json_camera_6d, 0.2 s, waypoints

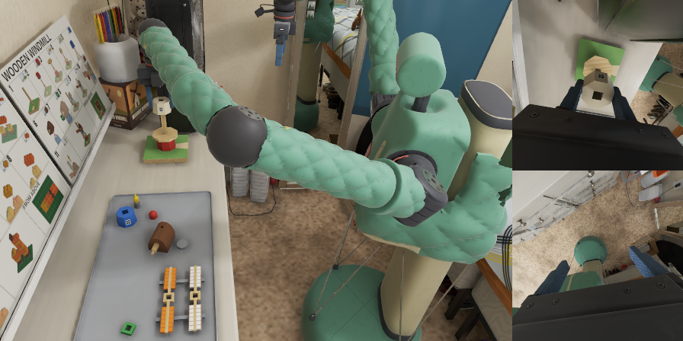R 84 -397 1300, -4 79 61, 15 -60 79, 110. L -291 -205 1158, -5 79 61, 99 -4 13, 51. Base. Camera 1714, 5 -79 -61
{"right": {"position": [0.084, -0.397, 1.300], "rotation": [-0.987, -0.127, 0.094, 0.152, -0.598, 0.787], "gripper": 0.110}, "left": {"position": [-0.291, -0.205, 1.158], "rotation": [-0.125, -0.608, 0.784, 0.991, -0.039, 0.128], "gripper": 0.051}, "base": [0.000, 0.000, 0.000]}

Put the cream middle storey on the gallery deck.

{"right": {"position": [0.084, -0.397, 1.301], "rotation": [-0.987, -0.127, 0.094, 0.152, -0.599, 0.786], "gripper": 0.110}, "left": {"position": [-0.291, -0.201, 1.161], "rotation": [-0.126, -0.608, 0.784, 0.991, -0.040, 0.128], "gripper": 0.041}, "base": [0.000, 0.000, 0.000]}
